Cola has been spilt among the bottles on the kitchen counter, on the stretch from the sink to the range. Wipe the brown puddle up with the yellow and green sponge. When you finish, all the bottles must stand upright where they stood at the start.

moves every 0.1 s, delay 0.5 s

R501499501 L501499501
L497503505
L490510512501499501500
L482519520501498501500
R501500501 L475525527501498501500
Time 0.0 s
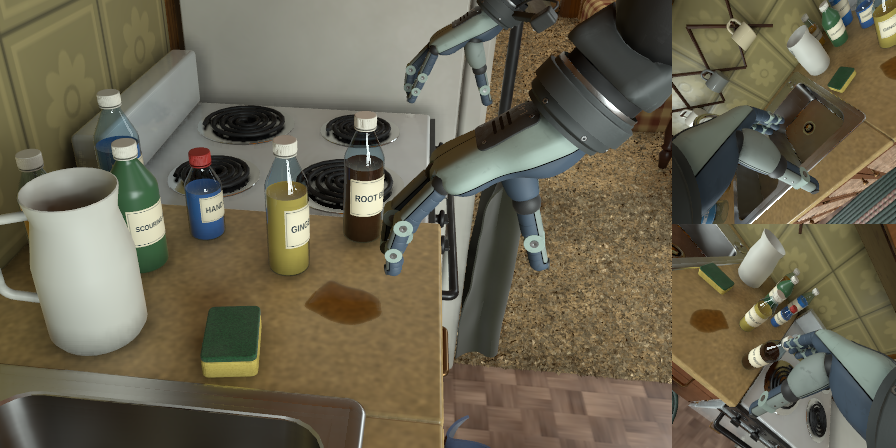C531 R537578459499600500401499512081t513490603i518589604m503590605r489590602e614506495 L524565346500600499599500488081t513510603i518411604m503411605r489410602e600526303

L471528531502498501500
L471530532502497501500
L471530532502497502500
L471529531502498502500
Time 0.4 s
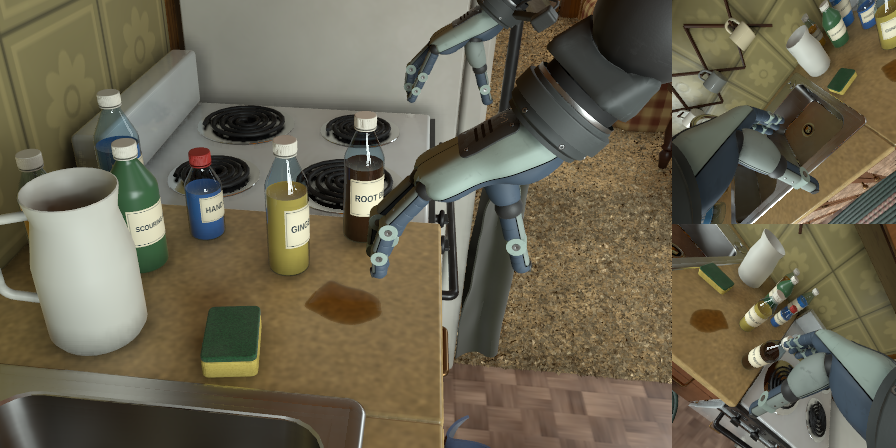C531 R538578459499600500401499512081t513490603i518589604m503590605r489590602e614506495 L519570350499600500599501489081t513510603i518411604m503411605r489410602e596525306

L471529530502498502500
L471529531502497502500
L470530531e472520535
L470530531501498502500e473524537
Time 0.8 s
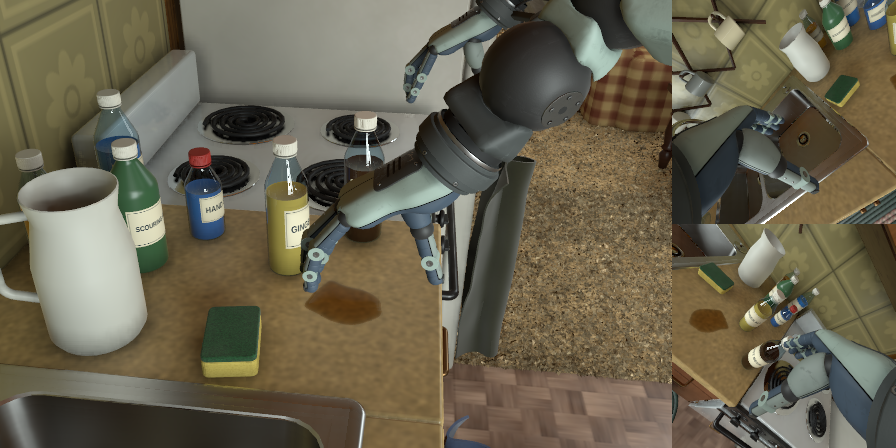C531 R537578459499600500401499512081t513490603i518589604m503590605r489590602e614506495 L505583364498600503600502493081t513510603i518411604m503411605r489410602e583527318

L471529530502497502500
L471528531502497502500
L472528530502498502500
L473528528502498502500
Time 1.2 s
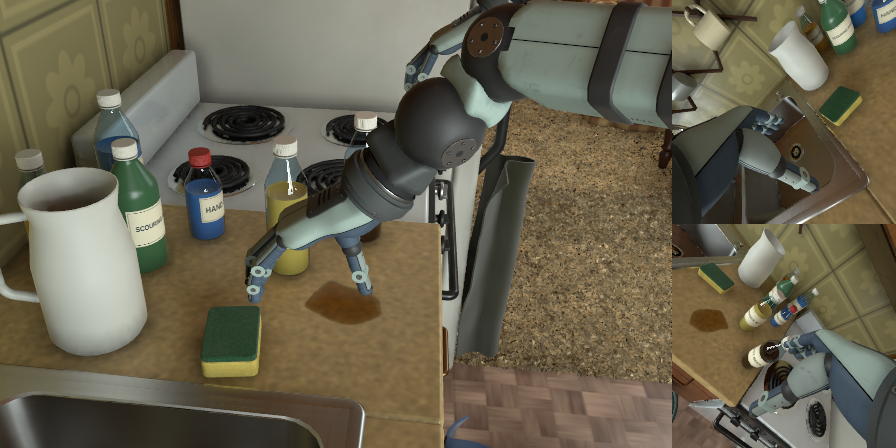C531 R537578459499600500401499512081t513490603i518589604m503590605r489590602e614506495 L492597378496600505600504496081t513510603i518411604m503411605r489410602e570533332

L477523523
L484515517501499501500
L492507509
L499502502500499501500
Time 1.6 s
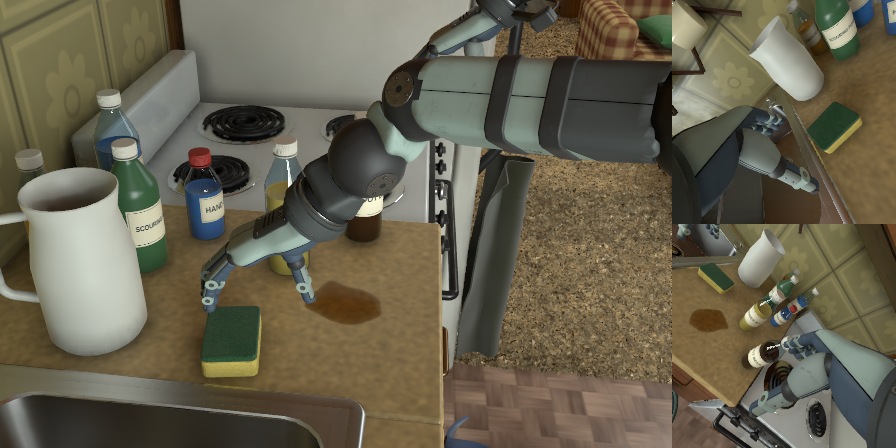C531 R537578459499600500401499512081t513490603i518589604m503590605r489590602e614506495 L478610392494600508600506500081t513510603i518411604m503411605r489410602e561544350

hold
L502499498
R501500499
hold
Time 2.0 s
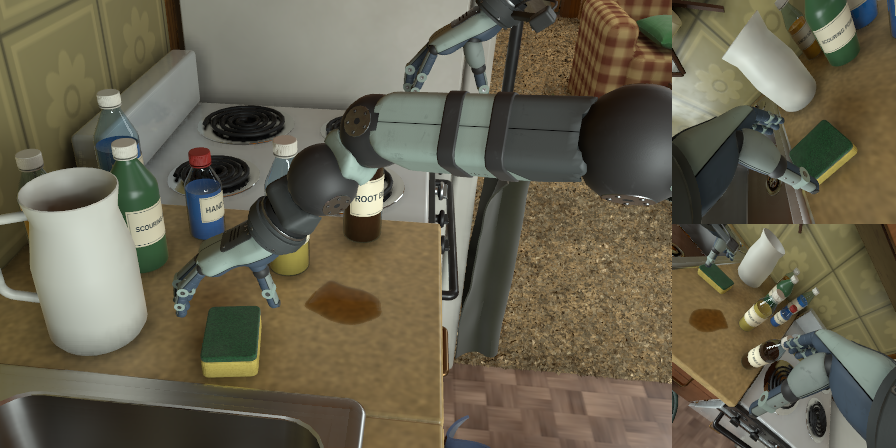C531 R537578460499600500401499512081t513490603i518589604m503590605r489590602e614506495 L470618400494599510600506502081t513510603i518411604m503411605r489410602e559554365

hold
hold
L504498499
L504498499
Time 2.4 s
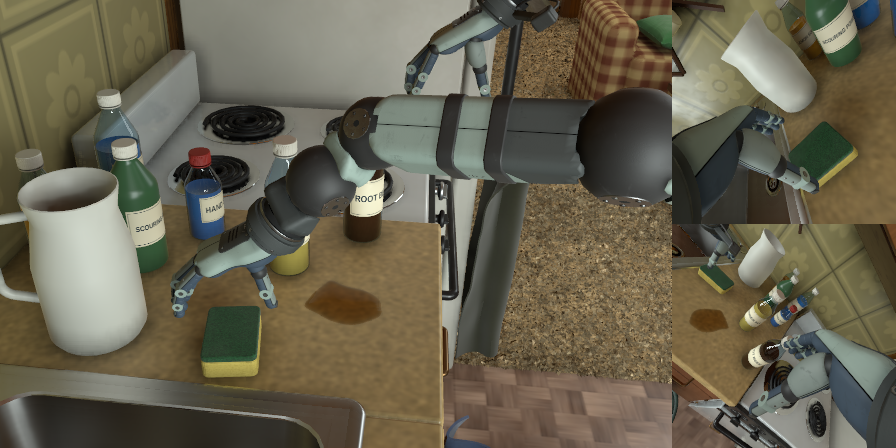C531 R538578459499600500401499512081t513490603i518589604m503590605r489590602e614506495 L470618400493599510600507502081t513510603i518411604m503411605r489410602e559555365

hold
hold
L501509501
L501519504
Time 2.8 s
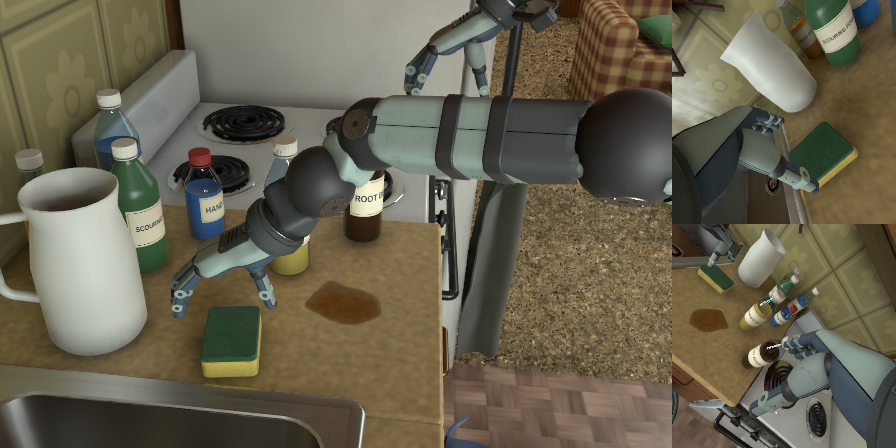C531 R537578459499600500401499512081t513490603i518589604m503590605r489590602e614506495 L470618400493599510600507502081t513510603i518411604m503411605r489410602e559554365

L502524504
L502524503500500501500
L502521502
L502517501
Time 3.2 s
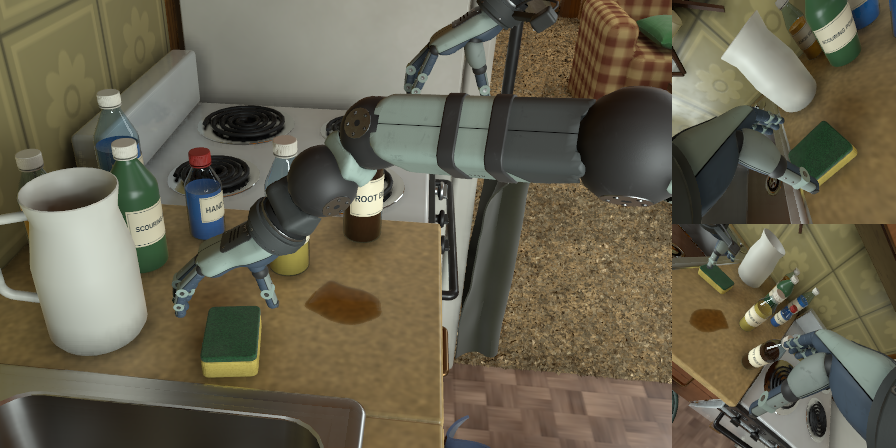C531 R538578459499600500401499512081t513490603i518589604m503590605r489590602e614506495 L470619400493599510600507502081t513510603i518411604m503411605r489410602e559555365

L502509500
hold
hold
hold
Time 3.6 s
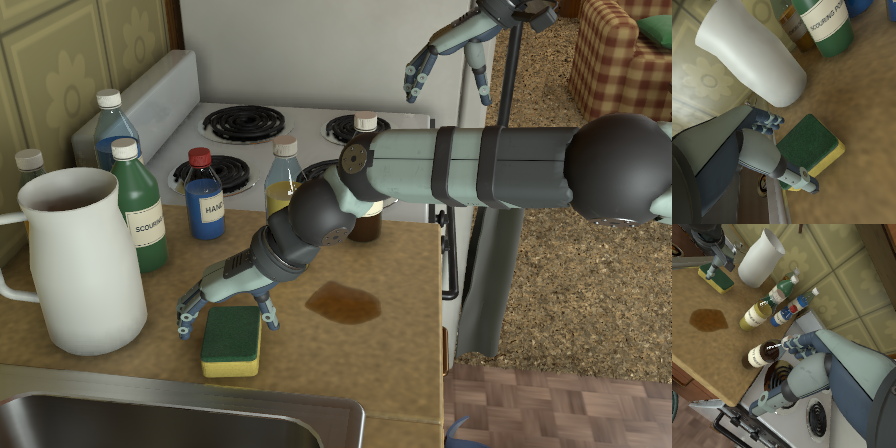C531 R537578459499600500401499512081t513490603i518589604m503590605r489590602e614506495 L470630402493599510600507502081t513510603i518411604m503411605r489410602e558562367

hold
Lt500497501i500503501m500503500r500504500
Lt500494501i500507501m500507500r500507500
Lt500490501i500510501m500510500r500510500
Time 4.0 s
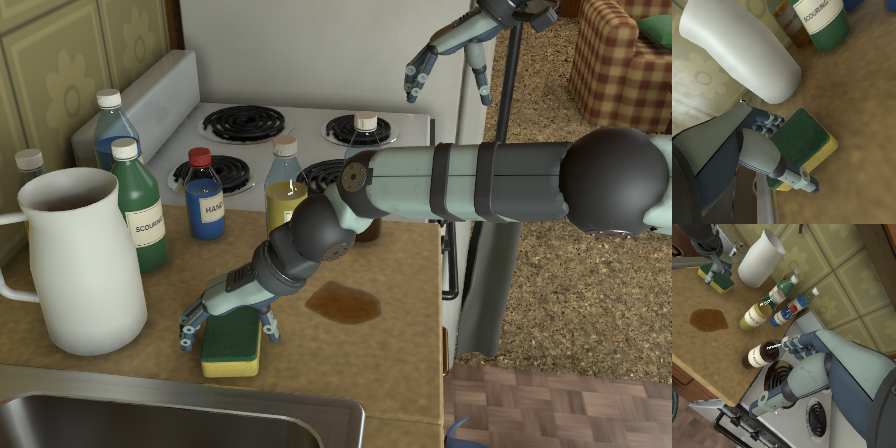C531 R537578459499600500401499512081t513490603i518589604m503590605r489590602e614506495 L470632403492599510600507502081t513510603i518411604m503411605r489410602e558564368

Lt500489500i500511500m500511500r500510500
Lt500489500i500510500m500511500r500511500
Lt500497500i500501500m500501500r500506500
Lt500484500i500509500m500505500r500506500
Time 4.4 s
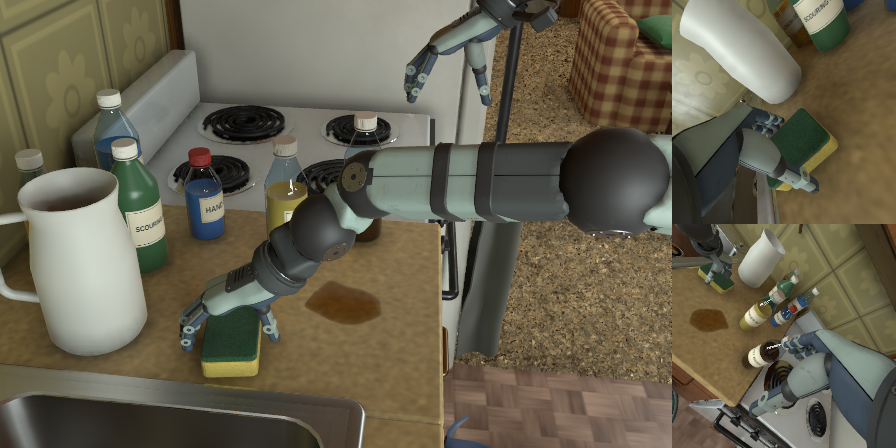C531 R537578459499600500401499512081t513490603i518589604m503590605r489590602e614506495 L470632403492599510600507502081t513508604i518414605m503413605r490414602e558564368

Lt501469496i500517499m500509499r500505500
Lt502462492i499523497m500513498r500505500
Lt502466491i499521497m500513498r500506500
L502493499t501478494m500513499r500509500
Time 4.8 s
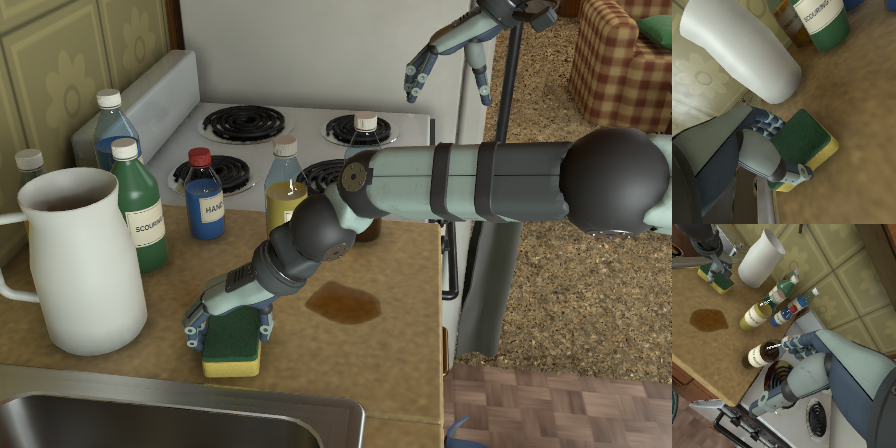C531 R537578459499600500401499512081t513490603i518589604m503590605r489590602e614506495 L470632403492599510600507502060t513498604i518425605m503425605r490425602e558564368

L503482498t500490498i500511499m500510500r500511500
L510478501500497500500t500496499i501508499r500513500
L523482509501492500500t499497499i501507499r500512500
L535489516501488500500t499496499i501505499
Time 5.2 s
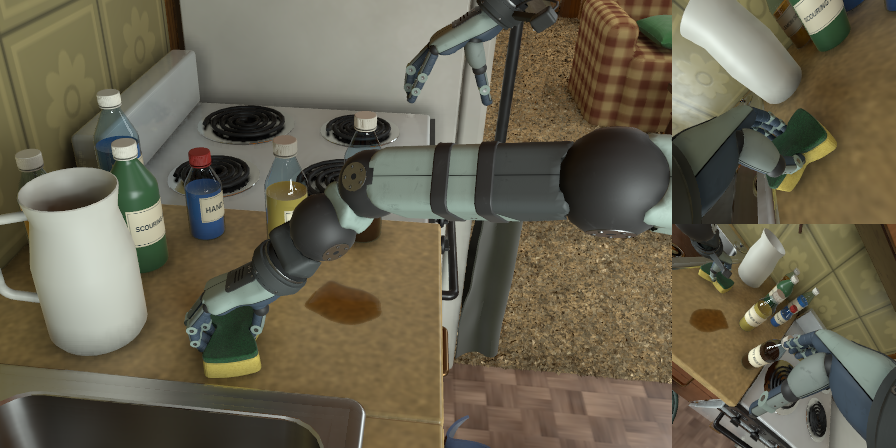C531 R538578459499600500401499512081t513490603i518589604m503590605r489590602e614506495 L470632403492599510600507502028t514476603i517437605m503433604r489429602e558564368

L541497521500486500500t499496500m500503500e502491506
L538502520499488500500t499496500i500503500m500502500e501499513
L528503515499491499500t499495499
L517501508500494499500t499494499i500502500m500501500
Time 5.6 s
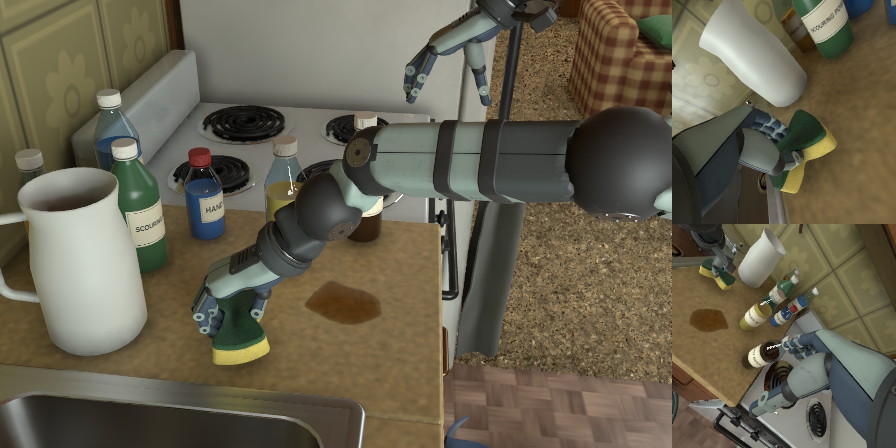C531 R537578459499600500401499512081t513490603i518589604m503590605r489590602e614506495 L474625404492599510599508508028t514480604i517440605m503439605r489439603e559556365

hold
L503500499t499493499
hold
Lt499493499
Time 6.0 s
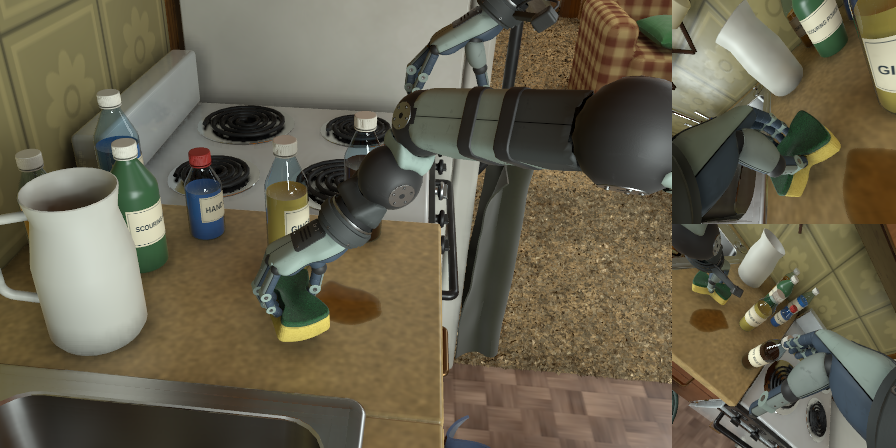C531 R538578459499600500401499512081t513490603i518589604m503590605r489590602e614506495 L489625412490599508596508525034t514486605i518439606m503440605r489442603e559553368

hold
L501505500
L501514500i500502499
L504519500
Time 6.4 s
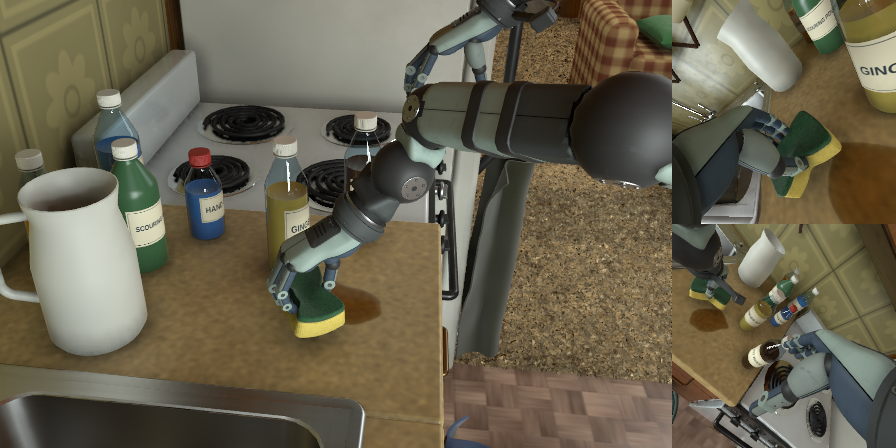C531 R537578459499600500401499512081t513490603i518589604m503590605r489590602e614506495 L491625413490599508596507528036t514488605i518439606m503439606r489442603e560553369

L508518503
L514511508i500503500
L521505512
L526503516r500503499
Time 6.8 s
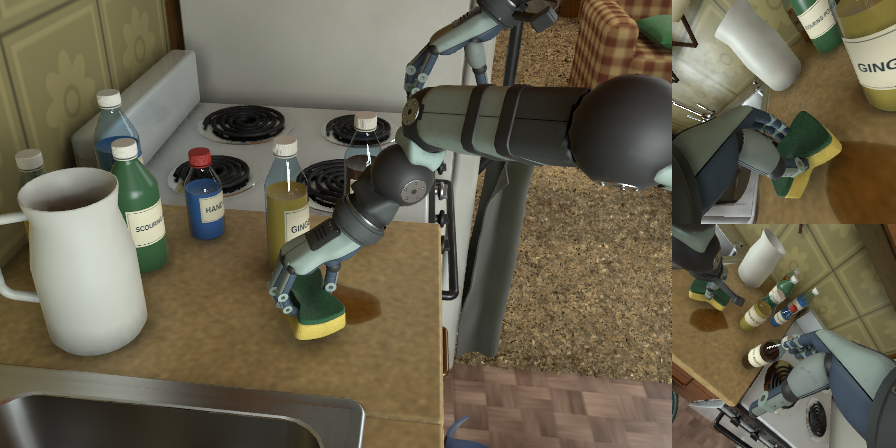C531 R538578459499600500401499512081t513490603i518589604m503590605r489590602e614506495 L491628413490599508596507528037t514488605i518438606m503439606r489442603e559554369

L527502517
L527502516
L526501516r501503499
L526501516r501502499
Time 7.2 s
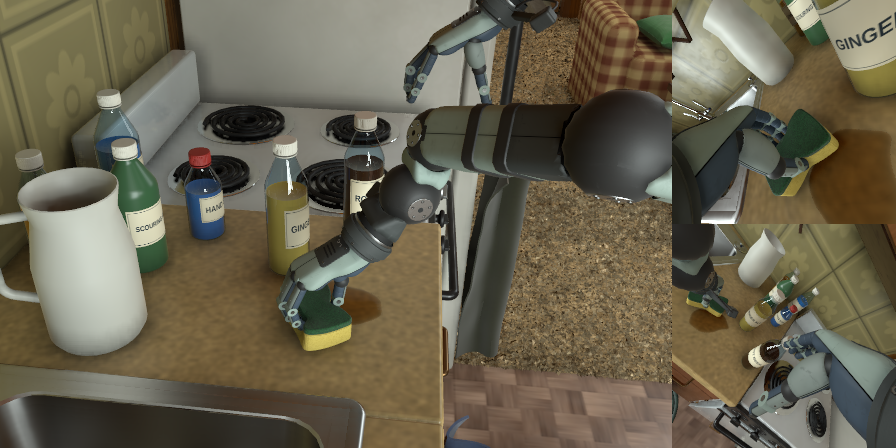C531 R537578459499600500401499512081t513490603i518589604m503590605r489590602e614506495 L496633416490599508596508528037t514488605i518437606m503439606r489442603e559556371

L527501516
L522501519r500502499
L512501522r500501499e508500524
L499501519
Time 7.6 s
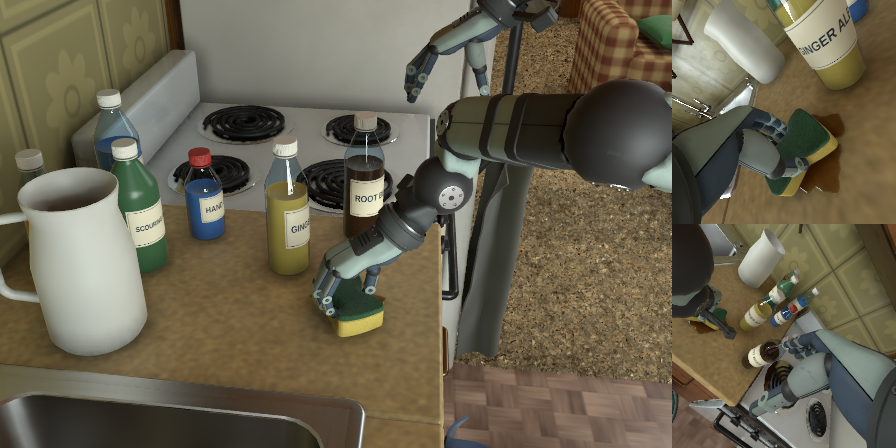C531 R538578459499600500401499512081t513490603i518589604m503590605r489590602e614506495 L506633423490599507596508528037t514488605i518437606m503439606r489441603e560555375

L487500512r500501500
L479501502r500501500
L476501490
L476500483r500501500
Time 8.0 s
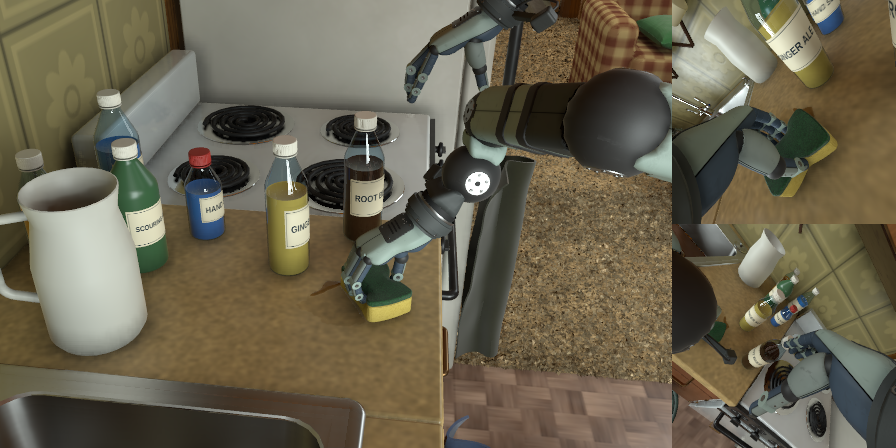C531 R538578459499600500401499512081t513490603i518589604m503590605r489590602e614506495 L514633430490599507596508528037t513488605i518437606m503439606r489440602e563555382

L476500481
L476500481
L477501482
L477499482
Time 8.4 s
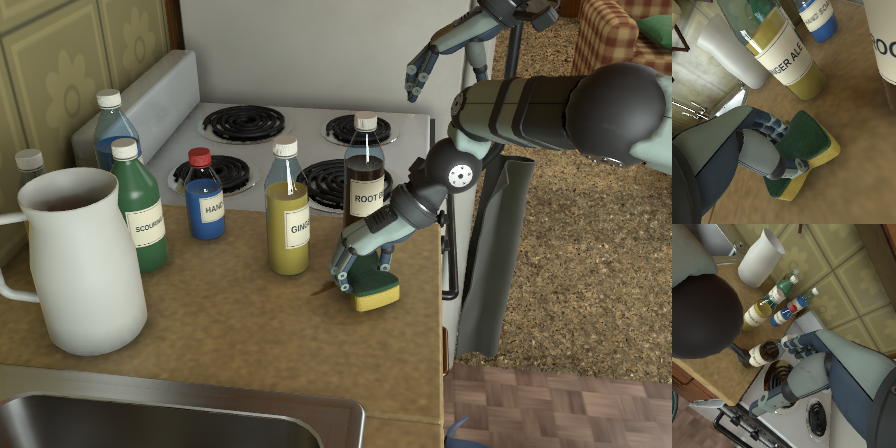C531 R538578460499600500401499512081t513490603i518589604m503590605r489590602e614506495 L507633433490599507596507527038t513489605i518438606m503439606r489439602e563557385

L478497482
L482489484
L488477488500502501500
L486475484500506501500
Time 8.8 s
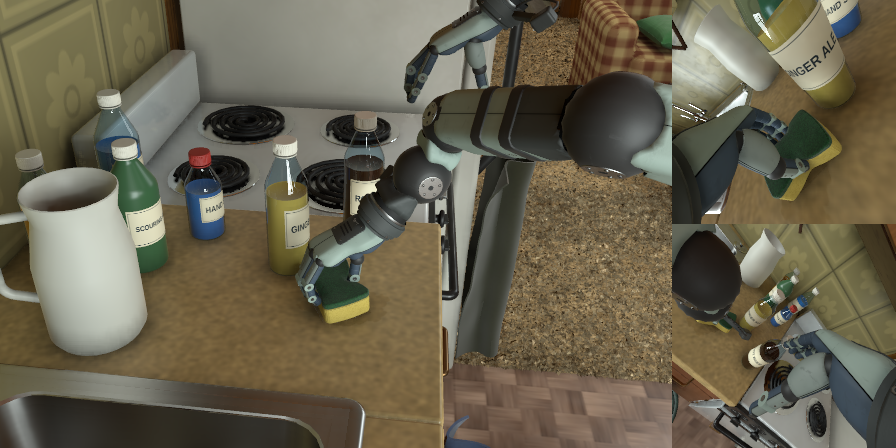C531 R538578459499600500401499512081t513490603i518589604m503590605r489590602e614506495 L496633426490599508596507528038t514489605i518438606m503439606r489439603e562558382

L476484473500510500500
L468493464501513500500
L466497463501514500500
L473503471500511500500
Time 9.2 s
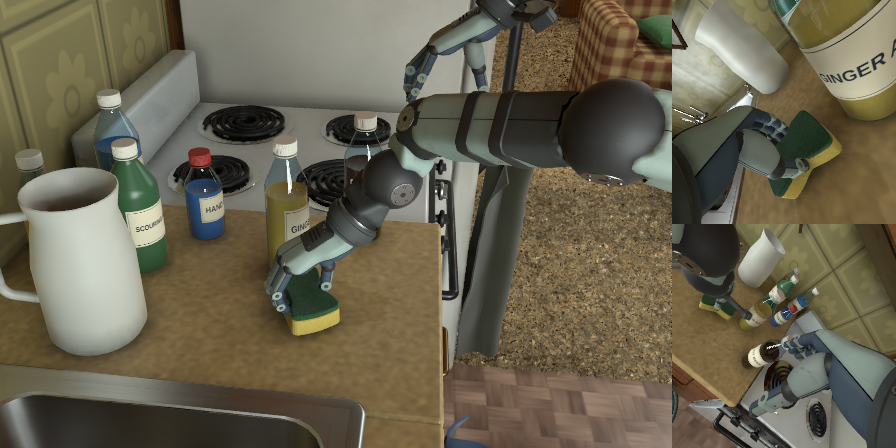C531 R537579459499600500401499512081t513490603i518589604m503590605r489590602e614506495 L488628420490599507596507527038t514489605i518438606m503439606r489438603e561556378

L484511483500507501500
L494516494
L500517499
L502512501
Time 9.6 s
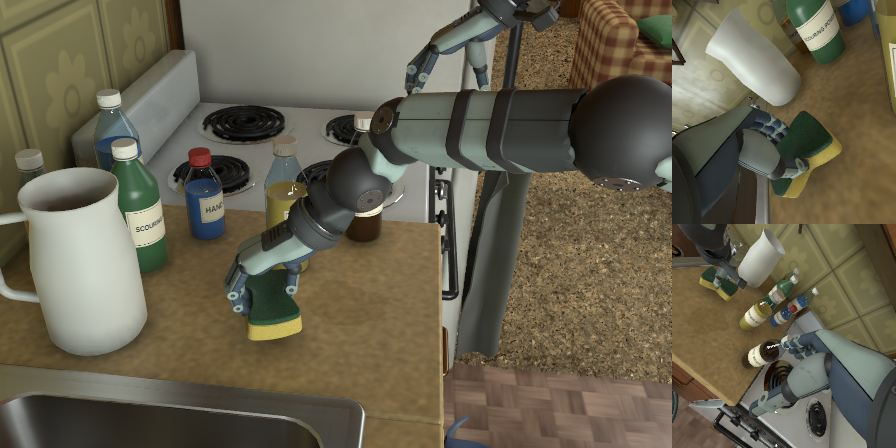C531 R538578459499600500401499512081t513490603i518589604m503590605r489590602e614506495 L475624406492599509599507509038t514489605i518438606m503439606r489438603e559555368

L502505500
L502502499500500500500
hold
hold
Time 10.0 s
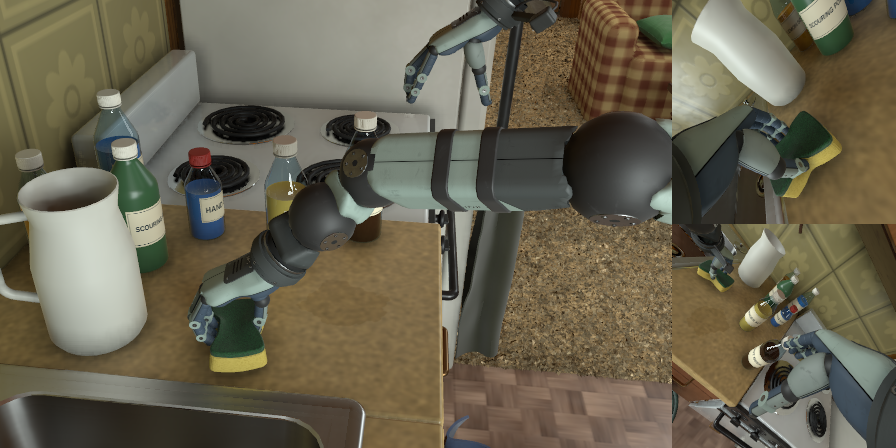C531 R537578459499600500401499512081t513490603i518589604m503590605r489590602e614506495 L470631402492599510600507502038t513489605i518438606m503439606r489438603e558562368

hold
Lt499494500i500501500m500499500r500499500
Lt499505501i500490501m500489501r500489501
Lt499516500i500482501m500480501r501481500
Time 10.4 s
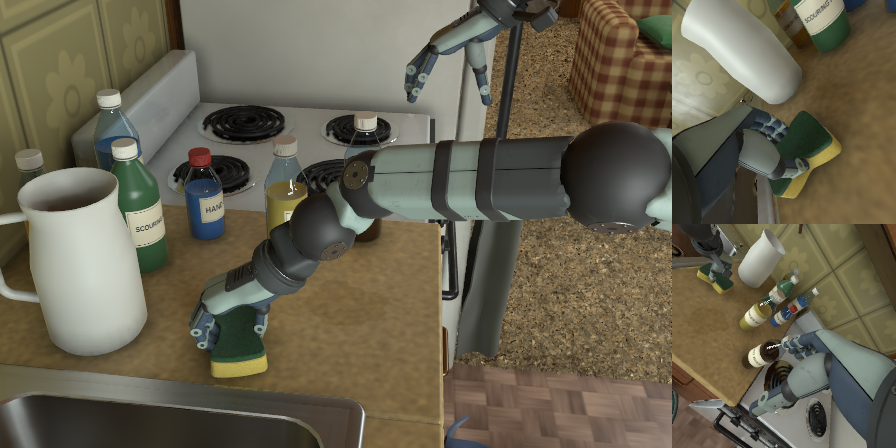C531 R538578459499600500401499512081t513490603i518589604m503590605r489590602e614506495 L470632403492599510600508503038t513489605i518438606m503439606r489438603e559563369

Lt499518498i500480499m500480500r501478499
Lt500515497i500483497m500480498r501482498
Lt500508498m500490498r500490499
L502498499t500503500i500495499
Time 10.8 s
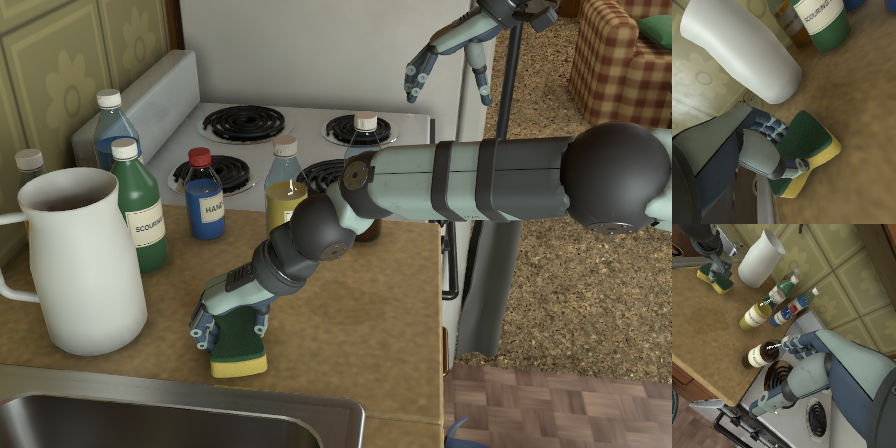C531 R538578459499600500401499512081t513490603i518589604m503590605r489590602e614506495 L470632403492599510600507503044t513492605i518435606m503435606r489435603e559563369

Li500499500
hold
hold
L502493498
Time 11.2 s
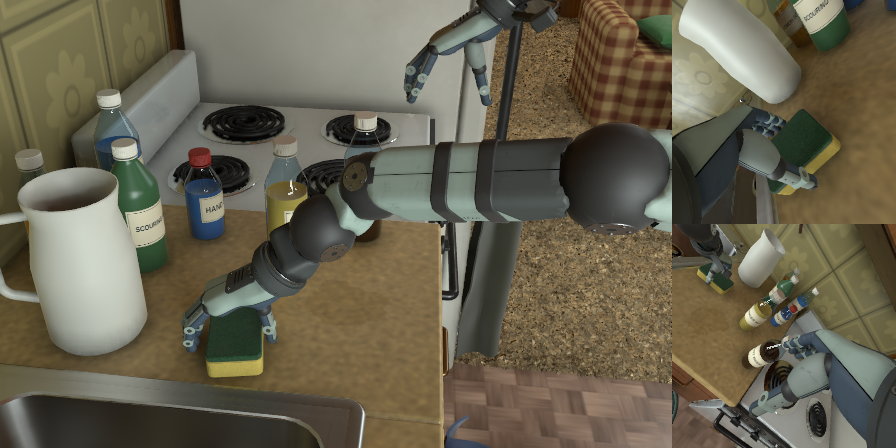C531 R537578459499600500401499512081t513490603i518589604m503590605r489590602e614506495 L470633403492599510600507503081t513510603i518413605m503412606r490412602e559563369

L502482497
L503472497
L504467497
L509463497
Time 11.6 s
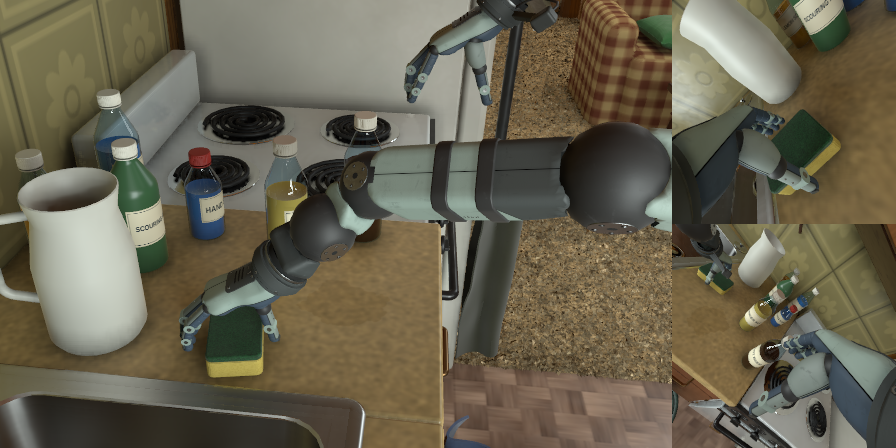C531 R538578459499600500401499512081t513490603i518589604m503590605r489590602e614506495 L470632403492599510600507503081t512510603i518412605m503411605r490411602e559563369

L515459498e503473485
L519457499e506471484
L521457500
L520463501
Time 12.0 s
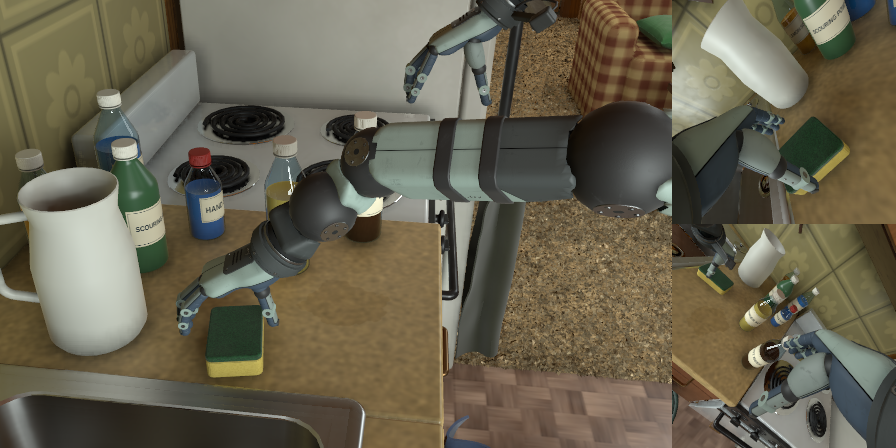C531 R537578459499600500401499512081t513490603i518589604m503590605r489590602e614506495 L470622402492599510600508503081t512510603i518412605m503411605r490411602e559555366

L515473500
L509484500
hold
hold
